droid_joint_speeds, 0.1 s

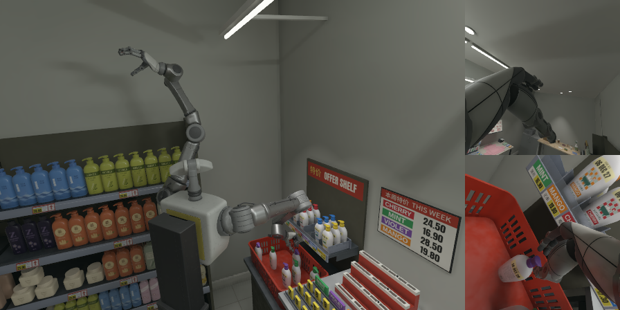R joints 79 42 -116 88 -151 62 -73, 663 -283 810, 12 -30 -95, 97 -16 18, 35, tips 14 25 134, 26 76 135, 7 76 136, -11 44 71. L joints 150 15 62 58 144 -56 70, 60 358 2043, -63 76 -17, 57 29 -77, 104, tips 9 10 133, 25 -112 135, 6 -113 135, -11 -113 131. Torso joints 800. Base. Camera -729 -760 1855, 81 54 -25, 54 -84 -7

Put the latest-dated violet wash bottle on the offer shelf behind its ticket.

[-0.17, -0.10, -0.01, -0.26, -0.14, -0.14, 0.01, 0.66, 0.000, 0.000, 0.000, 0.000, 0.000, 0.000, 0.000, -0.010, 0.000, 0.000, 0.000, 0.000, 0.00, 0.00, 0.00, 0.01, 0.00, 0.00, 0.00, 0.00, 0.000, 0.000, 0.000, 0.000, 0.000, 0.000, 0.000, 0.000, 0.000, 0.000, 0.000, 0.000, 0.000, 0.000, 0.000, 0.00]
